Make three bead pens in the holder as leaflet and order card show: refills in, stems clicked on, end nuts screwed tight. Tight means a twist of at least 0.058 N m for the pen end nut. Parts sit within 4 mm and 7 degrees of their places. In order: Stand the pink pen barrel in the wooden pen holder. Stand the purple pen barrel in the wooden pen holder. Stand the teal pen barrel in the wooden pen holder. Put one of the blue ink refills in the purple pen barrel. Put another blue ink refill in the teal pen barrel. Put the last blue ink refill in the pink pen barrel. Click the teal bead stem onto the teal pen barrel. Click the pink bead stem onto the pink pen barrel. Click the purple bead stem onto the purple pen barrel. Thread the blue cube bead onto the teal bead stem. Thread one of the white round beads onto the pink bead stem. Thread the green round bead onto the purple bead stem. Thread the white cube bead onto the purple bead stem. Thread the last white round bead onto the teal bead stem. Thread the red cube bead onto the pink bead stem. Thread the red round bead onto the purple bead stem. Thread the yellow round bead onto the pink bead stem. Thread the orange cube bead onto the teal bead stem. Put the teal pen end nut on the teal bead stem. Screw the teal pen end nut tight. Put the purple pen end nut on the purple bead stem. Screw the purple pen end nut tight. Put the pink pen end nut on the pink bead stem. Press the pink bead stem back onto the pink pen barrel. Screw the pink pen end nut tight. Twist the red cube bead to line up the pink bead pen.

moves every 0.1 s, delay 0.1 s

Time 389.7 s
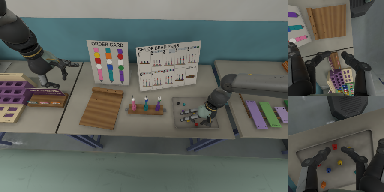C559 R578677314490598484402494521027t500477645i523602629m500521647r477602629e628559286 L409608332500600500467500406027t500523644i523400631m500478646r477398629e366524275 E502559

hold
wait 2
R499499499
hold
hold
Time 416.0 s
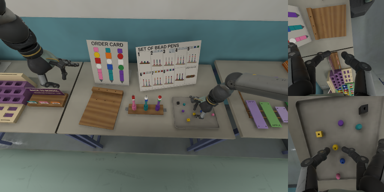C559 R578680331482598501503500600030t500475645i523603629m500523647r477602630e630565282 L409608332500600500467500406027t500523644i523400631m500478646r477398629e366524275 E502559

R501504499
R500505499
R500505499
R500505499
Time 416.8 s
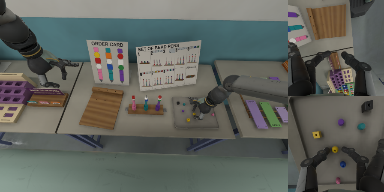C559 R579684331482598501503500600030t500475645i523603629m500522646r477602630e629567283 L409608332500600500467500406027t500523644i523400631m500478646r477398629e367524275 E502559

hold
hold
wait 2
Rt500503500m500499500
Rt500506500m500495500
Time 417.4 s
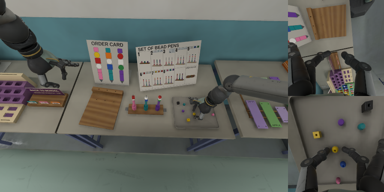C559 R578684331482598501503500600030t500475645i523603629m500523646r477602630e629567283 L409608332500600500467500406027t500523644i523400631m500478646r477398629e366524275 E502559

Rt500509500m500492500
Rt500506500m500489500
Rt500506500m500495500
Rm500499500
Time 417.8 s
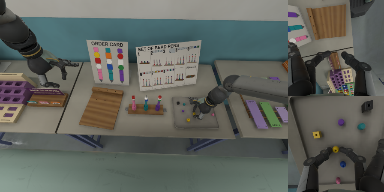C559 R578684331482598501503500600016t500482645i523603629m500515647r477602630e629567283 L409608332500600500467500406027t500523644i523400631m500478646r477398629e366524275 E502559

Rt500504498i500498502m500496498r500499501
R501500499i500496504m500494497r500497503
Rt500504498i500495505m500492497r500496504
Ri500494505m500493498r500496503
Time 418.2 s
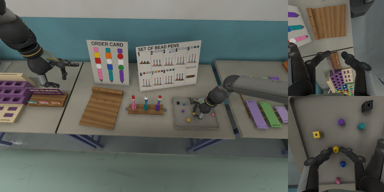C559 R579684331482598501503500600014t500483645i523601631m500515646r477601631e629567283 L409608332500600500467500406027t500523644i523400631m500478646r477398629e366524275 E502559

R500497499i500497503m500494499r500497503
R499487499
R497475500
R487464500499499501500
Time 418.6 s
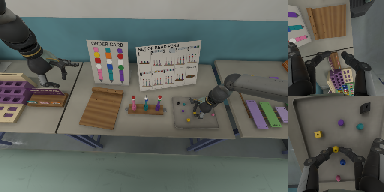C559 R578680331482598501503500600014t500483645i523596635m500515647r477596635e630566282 L409608332500600500467500406027t500523644i523400631m500478646r477398629e366524275 E502559

R475458500499498503500m500494498r500499501
R466455501499497505500
R460456501499496506500e494486512
R457459502499496506500e490486517
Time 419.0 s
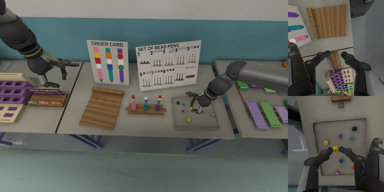C559 R567662331477597499499501600014t500483645i523595636m500515647r477596635e631560282 L409608332500600500467500406027t500523644i523400631m500478646r477398629e366524275 E502559

R456461502499497505500e488489518
R455463502499497505500e485490521
R452465503499496504500
R450468504500496503500
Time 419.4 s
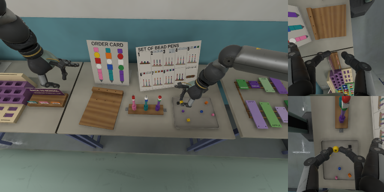C559 R550647332471596497495501600014t500483645i523595636m500515647r477595636e627555289 L409608332500600500467500406027t500523644i523400631m500478646r477398629e367524275 E502559

R448470504500496501500
R446475505500496499500e461488534
R444479507501496498500
R442483508501496497500
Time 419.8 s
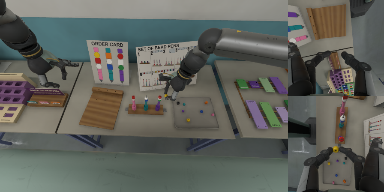C559 R527635333470595495489501599014t500483645i523595636m500515647r477595636e614550302 L409608332500600500467500406027t500523644i523400631m500478646r477398629e366524275 E502559

R443488508501496495500
R445494509501496494500e436491529
R449500509501497495500e437491521
R456505508501497495500e443497516
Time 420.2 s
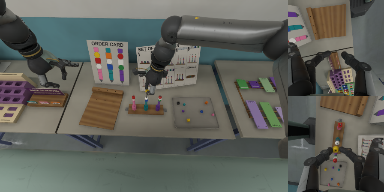C559 R500630338478597495482501598014t500483645i523595636m500515647r477595636e589546316 L409608332500600500467500406027t500523644i523400631m500478646r477398629e367524274 E502559

R466509506502497496500
R479514503
R490515501501499500500t500504499i500501499m500493497r500501499
R498509500
